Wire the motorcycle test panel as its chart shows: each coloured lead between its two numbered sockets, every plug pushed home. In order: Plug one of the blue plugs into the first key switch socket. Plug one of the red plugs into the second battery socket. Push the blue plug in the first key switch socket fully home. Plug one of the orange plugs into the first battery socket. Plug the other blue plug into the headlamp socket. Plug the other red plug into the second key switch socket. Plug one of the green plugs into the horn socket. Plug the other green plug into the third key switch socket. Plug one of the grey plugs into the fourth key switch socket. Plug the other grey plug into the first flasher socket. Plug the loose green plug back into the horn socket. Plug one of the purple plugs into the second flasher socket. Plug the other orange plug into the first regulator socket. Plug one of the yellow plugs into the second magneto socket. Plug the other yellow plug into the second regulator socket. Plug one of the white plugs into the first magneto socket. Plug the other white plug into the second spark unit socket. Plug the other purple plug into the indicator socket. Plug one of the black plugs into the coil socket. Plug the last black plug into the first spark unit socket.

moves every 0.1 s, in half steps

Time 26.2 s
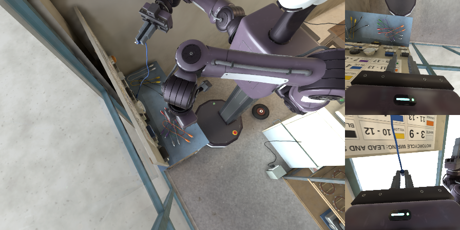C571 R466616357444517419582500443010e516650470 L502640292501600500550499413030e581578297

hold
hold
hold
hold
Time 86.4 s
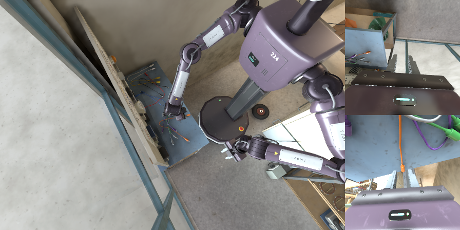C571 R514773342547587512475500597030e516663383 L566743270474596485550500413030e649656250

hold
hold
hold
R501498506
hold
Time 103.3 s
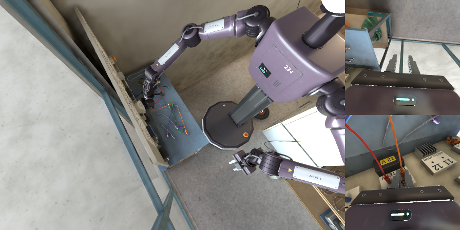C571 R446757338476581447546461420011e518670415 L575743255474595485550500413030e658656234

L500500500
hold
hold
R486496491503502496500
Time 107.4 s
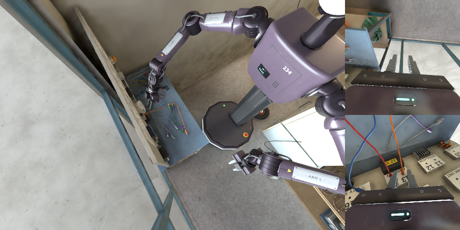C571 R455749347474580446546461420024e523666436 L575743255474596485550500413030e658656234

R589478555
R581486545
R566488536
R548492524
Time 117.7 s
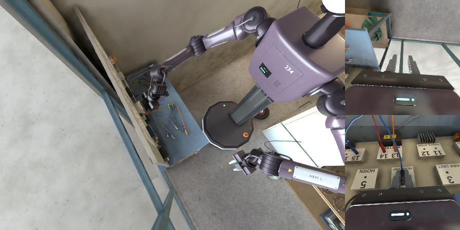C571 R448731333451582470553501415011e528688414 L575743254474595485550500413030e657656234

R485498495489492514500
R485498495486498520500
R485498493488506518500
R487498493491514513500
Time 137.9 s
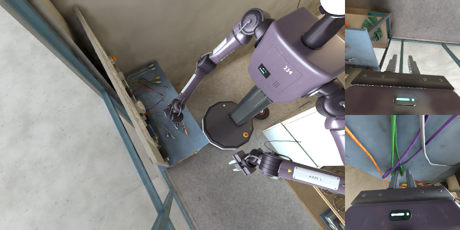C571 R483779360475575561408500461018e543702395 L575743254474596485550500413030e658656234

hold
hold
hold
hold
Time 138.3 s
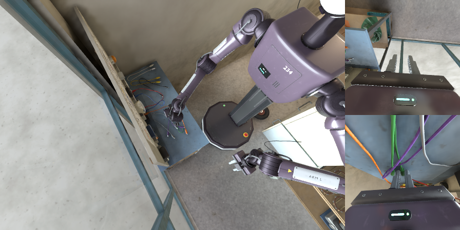C571 R483779360475576560408500462011e543702395 L575743254474596485550500413030e658656234

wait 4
R501500504
hold
hold
R505496497
R509490487
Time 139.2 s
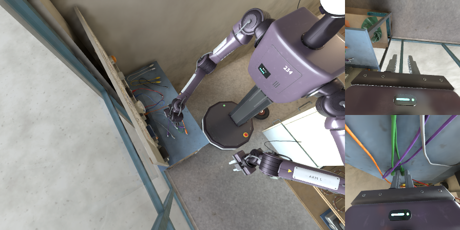C571 R484779360475576561408500462011e543702395 L575743254474596485550500413030e658656234

R507472485500494500500
R504456493500488500500
R502460498500480500500
R500472498500474500500
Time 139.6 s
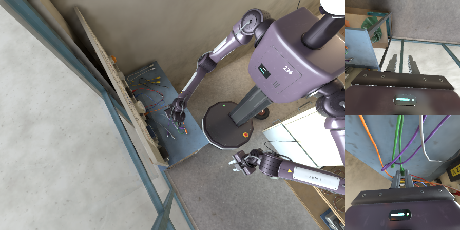C571 R484772357469576558412500453011e544704399 L575743254474596485550500413030e658656234

R502474490502470500500
R506470481500468500500
R506454483500464500500
R501436486500458500500
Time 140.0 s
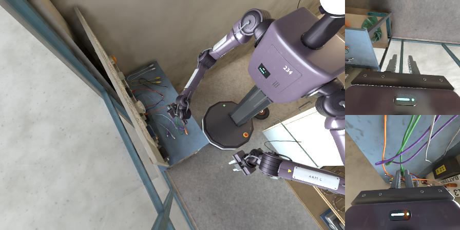C571 R485765354456575548426500432011e544704406 L575743254474596485550500413030e658656234

R498432489502450502500
R498434489505444507500
R499430485506446509500
R498424481506450511500
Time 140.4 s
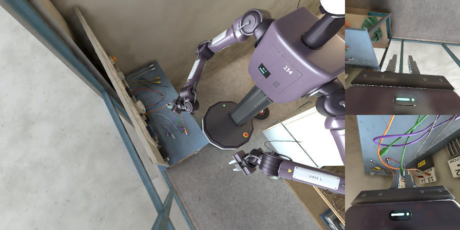C571 R485751351439573531455500411011e541700418 L575743254474596485550500413030e658656234

R500420482505454515500
R502418482503456517500
R502410480502456519500
R502400480502460521500
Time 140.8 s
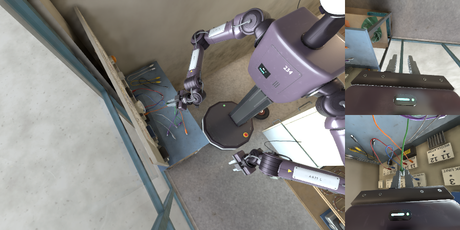C571 R485731345422562505493500400011e533689427 L575743254474596485550500413030e658656234

R502394480500468522500
R502392480499474524500
R504390480497478526500e469444504
R504388480495480525500e471448500
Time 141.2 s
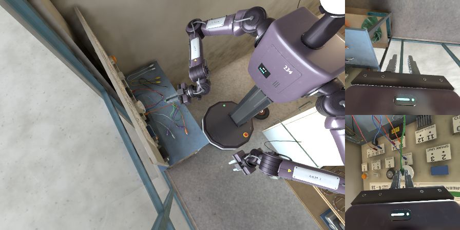C571 R485707341412546486515500401011e526676432 L575743254474596485550500413030e658656234

R504388482495484525500
R505392487495488525500
R504394489493490523500
R504398489494490521500
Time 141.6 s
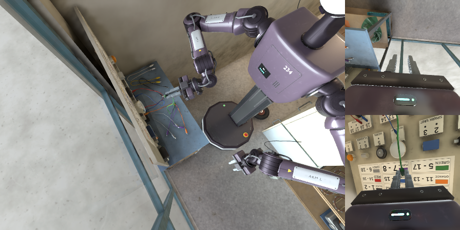C571 R486684337407529475526500403011e522668433 L575743254474596485550500413030e658656234

R504400491494492519500
R504400493494494519500
R504402493494496519500e493496486
R504400493494496519500e491496482
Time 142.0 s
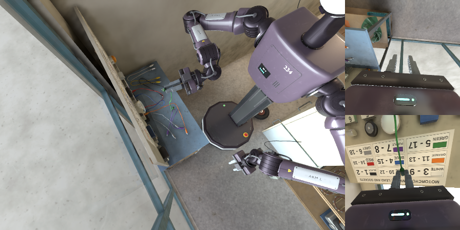C571 R486662335406514470531500405011e521665432 L575743254474596485550500413030e658656234

R506400493494498519500e489490482
R505400495492498519500e487482481
R505404495493498517500e487478481
R505408495494498517500e486472481
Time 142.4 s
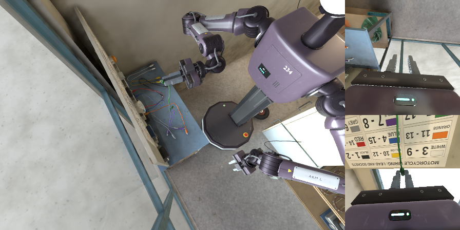C571 R486644333405501468532500405011e519663428 L575743254474596485550500413030e658656234

R505418497495498515500e487470485
R506428499495498513500e488470489
R506440499496498511500e490468490
R506446499496498509500e489466494
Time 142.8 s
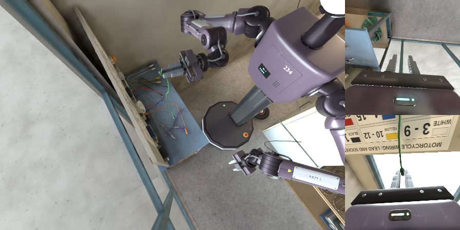C571 R486627332406490467534500406011e517658425 L575743254474596485550500413030e658656234

R504452499496498509500e491464492
R504456501496498507500e493466494
R504466501499500506500e496474497
R504478503499500504500e498480500
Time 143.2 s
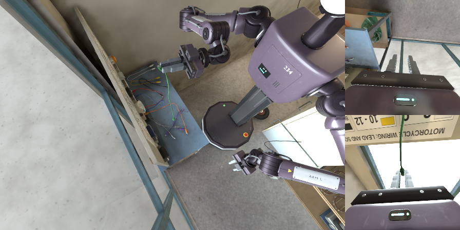C571 R486617331408483466535500406011e515653424 L575743254474596485550500413030e658656234

R505488503e497486504
Re499492504
hold
hold
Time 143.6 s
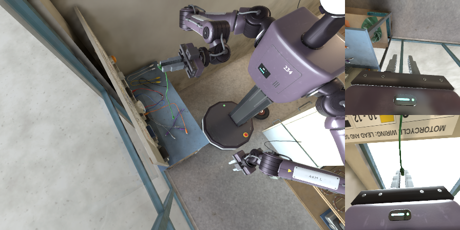C571 R487615331408482466535500406011e515652424 L575743254474596485550500413030e658656234

R504498503
hold
hold
hold
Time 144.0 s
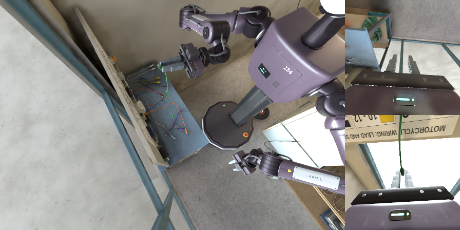C571 R487616331408482466535500406011e515652425 L575743254474596485550500413030e658656234

hold
hold
hold
hold
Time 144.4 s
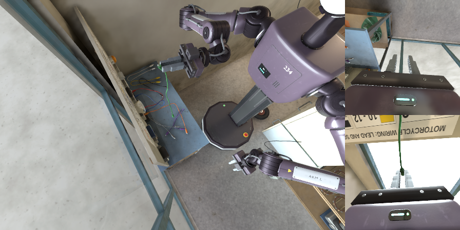C571 R487616331408482466535500406011e515652425 L575743254474596485550500413030e658656234

hold
hold
hold
hold
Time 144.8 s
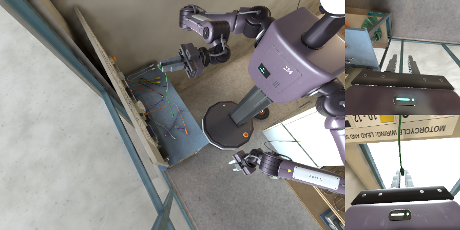C571 R487616331408482466535500406011e515652425 L575743254474596485550500413030e658656234

hold
hold
hold
hold
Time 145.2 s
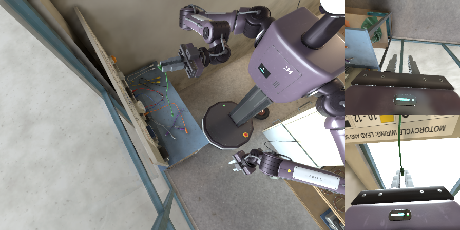C571 R487616331408482466535500406011e515652425 L575743254474596485550500413030e658656234

hold
hold
hold
hold
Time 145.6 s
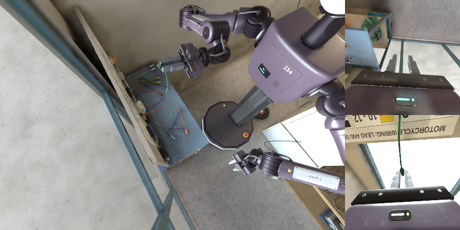C571 R487616331408482466535500406011e515652425 L575743254474596485550500413030e658656234

hold
hold
hold
hold
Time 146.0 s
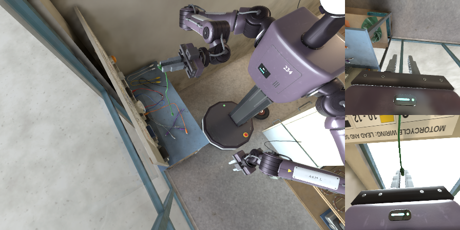C571 R487616331408482466535500406011e515652425 L575743254474596485550500413030e658656234

hold
hold
hold
hold
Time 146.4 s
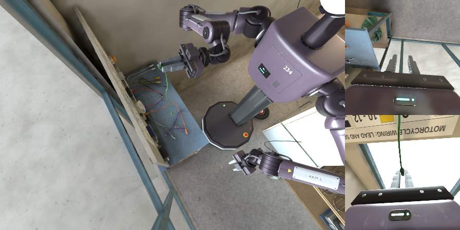C571 R487616331408482466535500406011e515652425 L575743254474596485550500413030e658656234

hold
hold
hold
hold
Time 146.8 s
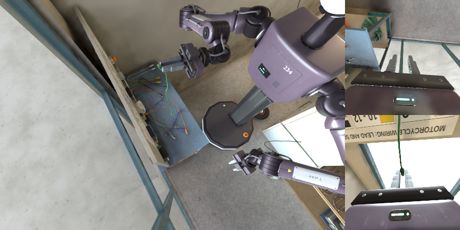C571 R487616331408482466535500406011e515652425 L575743254474596485550500413030e658656234

hold
hold
hold
R501502504
R495508503500500498500
